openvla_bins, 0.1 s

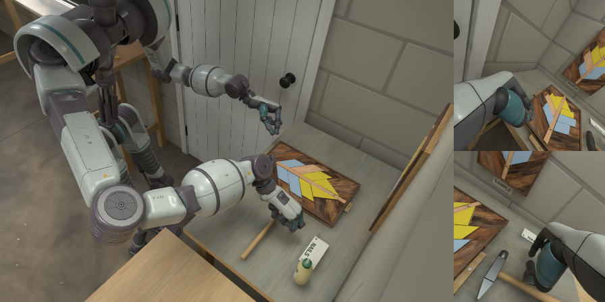R 199 251 1141, 4 73 68, 76 42 -50, 2, tips 24 42 133, 27 74 135, 9 54 93. L 199 -85 1399, 18 96 -21, -96 13 -24, 0, tips 20 -49 153, 26 -65 155, 9 -54 85. Base. Camera 1897, 3 -69 -73

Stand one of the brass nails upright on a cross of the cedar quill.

130 131 128 127 138 137 3 128 128 128 128 128 128 128 128 128 129 127 129 126 125 128 0 128 128 128 128 128 128 128 128 128 128 128 128
